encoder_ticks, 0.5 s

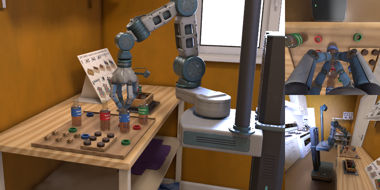R joints 42 -76 1 127 0 52 -12, 421 51 936, 0 0 -100, 69 72 0, 16, tips 0 -17 157, 19 0 157, 0 19 158, -17 0 157. Torso joints 571. Base. Camera -69 1365 1331, 29 -93 -25, -95 -30 1
2524,1183,2054,3495,2048,2643,1910,16,0,-17,157,19,0,157,0,19,158,-17,0,157,571,0,0,2048

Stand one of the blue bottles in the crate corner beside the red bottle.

2596,1256,2005,3436,2047,2749,1765,1,0,-6,152,3,0,149,0,1,149,-2,0,149,571,0,0,2048
